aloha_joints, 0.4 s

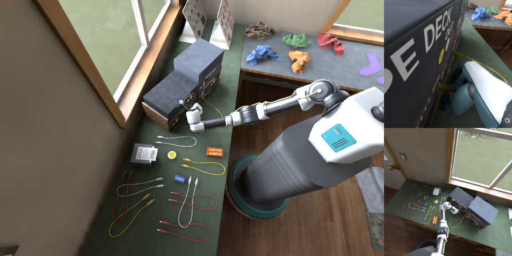R joints 35 22 44 -25 -93 149, 441 -582 50, 21 -41 -89, -89 -46 1, 11, tips 18 28 107, 17 66 108, 6 44 74, -10 41 64, -22 40 58. Torso joints 366. Base. Camera 731 34 1054, -22 -43 -88, -92 39 3
[0.610, 0.380, 0.766, -0.437, -1.631, 2.597, 0.12, 0.018, 0.028, 0.107, 0.017, 0.066, 0.108, 0.006, 0.044, 0.074, -0.010, 0.041, 0.064, -0.022, 0.040, 0.058, 0.366, 0.000, 0.000, 0.000]

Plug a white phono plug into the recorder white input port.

[0.490, 0.364, 1.106, -0.449, -1.842, 2.518, 0.12, 0.017, 0.028, 0.106, 0.017, 0.066, 0.107, 0.006, 0.044, 0.074, -0.010, 0.040, 0.066, -0.021, 0.039, 0.060, 0.366, 0.000, 0.000, 0.000]
